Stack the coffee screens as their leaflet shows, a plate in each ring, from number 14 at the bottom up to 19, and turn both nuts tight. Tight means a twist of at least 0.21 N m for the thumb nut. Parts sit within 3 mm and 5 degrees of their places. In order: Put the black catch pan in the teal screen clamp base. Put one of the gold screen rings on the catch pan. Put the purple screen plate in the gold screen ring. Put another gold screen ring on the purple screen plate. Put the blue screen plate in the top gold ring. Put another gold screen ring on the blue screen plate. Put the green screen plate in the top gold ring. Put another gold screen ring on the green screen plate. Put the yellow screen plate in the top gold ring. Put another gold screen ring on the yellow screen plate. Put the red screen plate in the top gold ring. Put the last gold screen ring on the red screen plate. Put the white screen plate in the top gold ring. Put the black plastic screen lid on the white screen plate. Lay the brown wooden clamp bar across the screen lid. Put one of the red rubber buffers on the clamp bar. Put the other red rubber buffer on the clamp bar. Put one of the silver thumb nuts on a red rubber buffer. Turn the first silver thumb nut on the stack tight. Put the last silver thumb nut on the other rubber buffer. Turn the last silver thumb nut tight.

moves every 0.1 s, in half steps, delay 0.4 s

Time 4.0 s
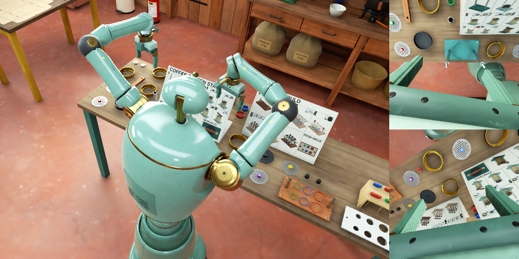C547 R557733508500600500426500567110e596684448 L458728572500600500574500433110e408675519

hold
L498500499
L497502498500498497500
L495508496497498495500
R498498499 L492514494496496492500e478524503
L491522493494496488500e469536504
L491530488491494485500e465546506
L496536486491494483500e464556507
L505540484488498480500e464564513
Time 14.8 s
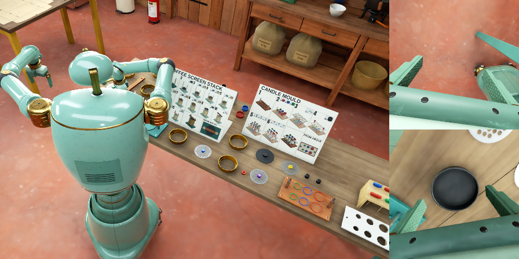C547 R415807588501600500452501588110e482732570 L294803606500600500597500477110e298737535

R506542505
R506548502
R503540500502500501500
R500526497
R500510500
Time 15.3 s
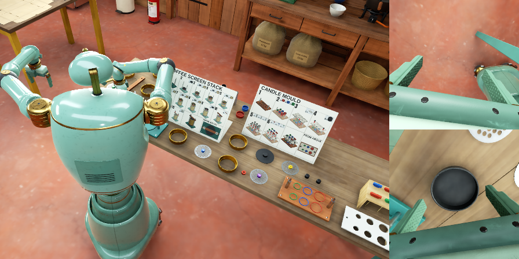C547 R416807588500600500452500588110e482733570 L294802606500600500597500477110e298737535

R500502500
hold
R501500498500500500460
R501500498500500500460
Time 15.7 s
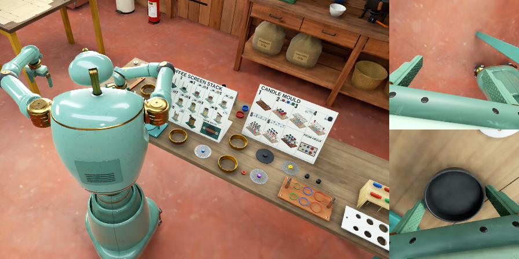C547 R416817588500600500452500588110e482738570 L294802606500600500597500477110e298737535

R501498498500500500460
R501498498500500500490
R500498500500500500490
R500498500500500500490
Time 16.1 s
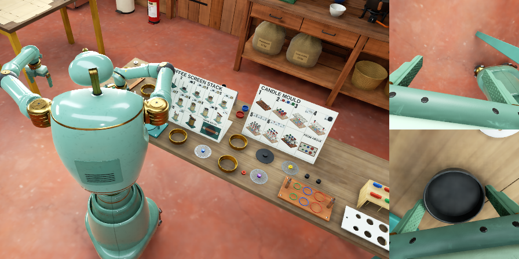C547 R416818588500600500452500588098e482739570 L294802606500600500597500477110e298737535

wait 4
R498470496500502500500
R498438493500504500500
R492412484500508500500
R487396474500512500500
R483394466500518500500
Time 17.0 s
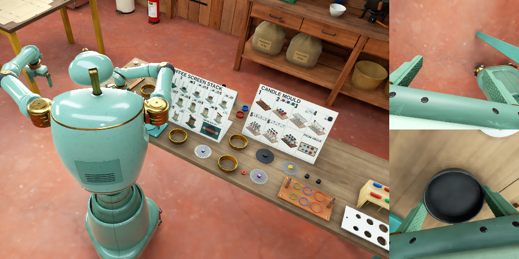C547 R416818589500600500452500588098e482739570 L294802606500600500597500477110e298737535

R478396460498522499500
R474402452498524499500
R471404446500528500500
R469408440500532500500
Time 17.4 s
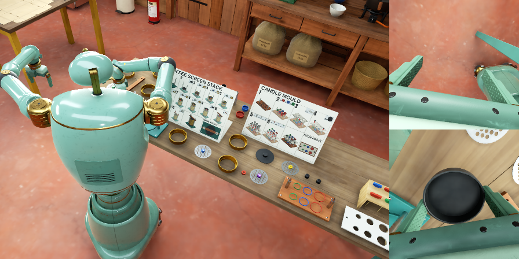C547 R415801586500600501457499590098e483728570 L294802606500600500597500477110e298737535

R466410437500534500500
R465414434500534500500e469462488
R465418434500534500500
R471434444497528500500
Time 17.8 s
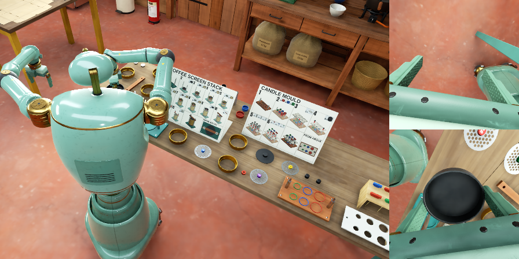C547 R410780576500600501474500597098e481716568 L294802606500600500597500477110e298737535

R476452456499522502500
R487472474500514500500
hold
hold
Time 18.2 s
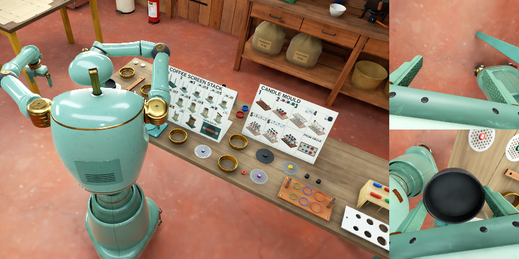C547 R404764564500600501497499600098e475707565 L294802606500600500597500477110e298737535

hold
hold
hold
B500502496
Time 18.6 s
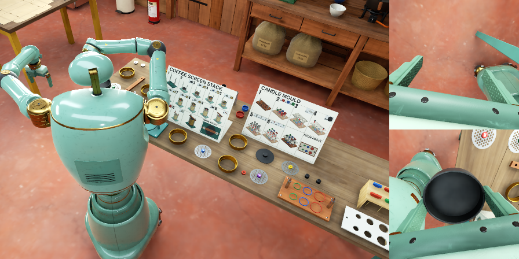C547 R400755556501600500511500599098e471703563 L294802606500600500597500477110e298737535

B501504488
B502507479
B502509471
B503512463
B504515454
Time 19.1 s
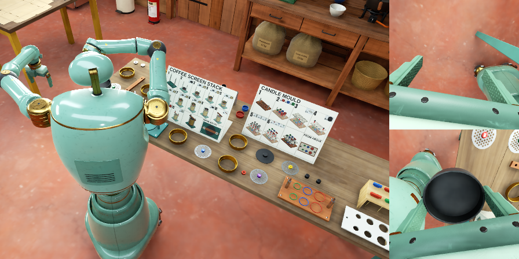C547 R400755556500600500511500599098e471704563 L295802606500600500597500477110e298737535

B504517447
B505519441
B506521435
B506523428
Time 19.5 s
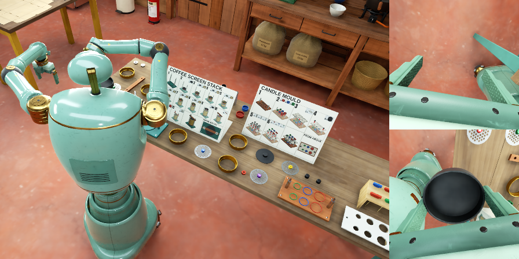C547 R403755558501600500518500598098e475704559 L301803615500600500595500470110e300737545

B507524425
B507525421
B507526418
B508526418
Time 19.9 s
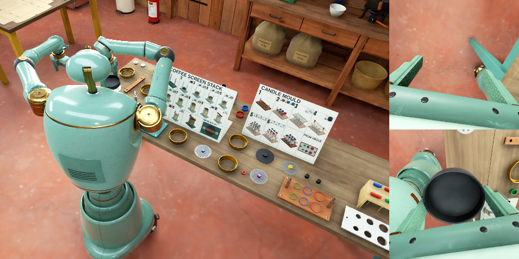C547 R412755561500600500536500593098e483704549 L323802636500600500588500453110e308737566

B508527418
B508527417
B507526419
B507525420
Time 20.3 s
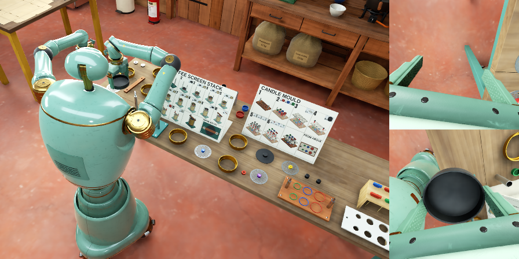C547 R424755563500600500557500582098e490704534 L355802656500600499575500433110e324737592

B507524424
B507524427
B506522432
B505520438
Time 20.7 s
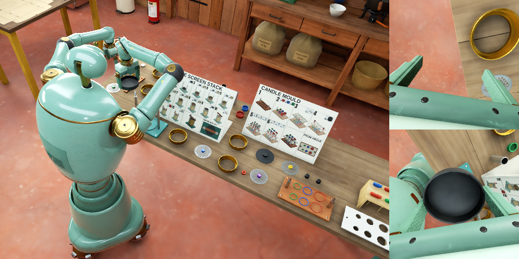C547 R436755561500600500575500566098e493704518 L392802669500600499556500417110e347737614

B505518445
B504515452
B503512460
B503510468
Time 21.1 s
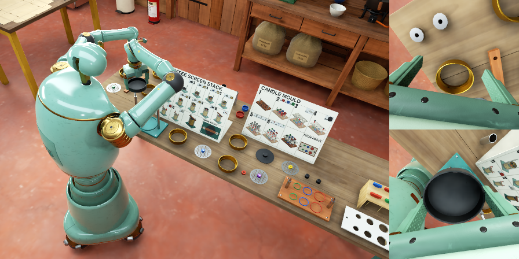C547 R445755558500600500586500550098e493704503 L423802672500600500539500408110e370737628

B502508477
B501505486
hold
hold
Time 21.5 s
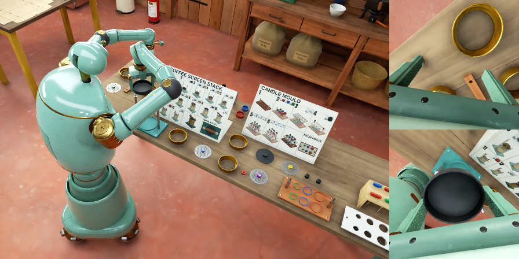C547 R453755554500600500594500535098e491704493 L450803670500600500523500403110e388737635

hold
hold
hold
Re491478495
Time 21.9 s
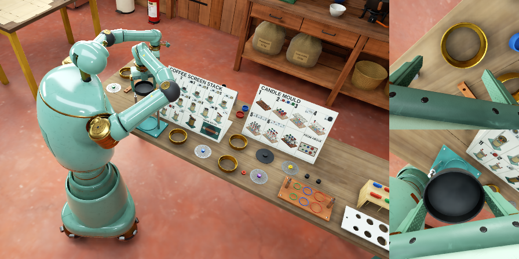C547 R455755552500600500595500530098e490704489 L458802668500600500518500402110e394737637

Re481458492
Re476450489
Re473450489
Re480464489
hold
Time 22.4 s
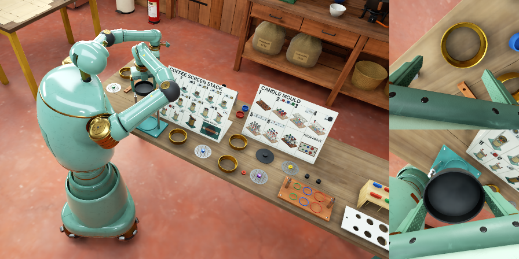C547 R455755552500600499595500530098e489702489 L458802668500600500518500402110e394737637

hold
hold
hold
R506510489500504500500 L513508493500492500500
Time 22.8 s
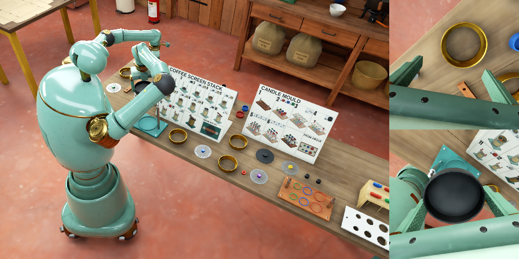C547 R454755552500600500595500530098e484692487 L457802668500600500518500402110e394737636

R513528480500506500500 L527518488501486498500
R514558483502504501500 L532522485501484498500
R507584491 L528518487500484500500
R500598497 L516512492
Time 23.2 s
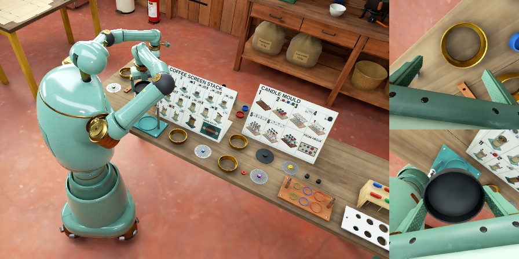C547 R455755552500600500595500530098e484692487 L458803668500600500519500402110e394737637

R498600499 L505504497
R498600499
R498600499
R498600499
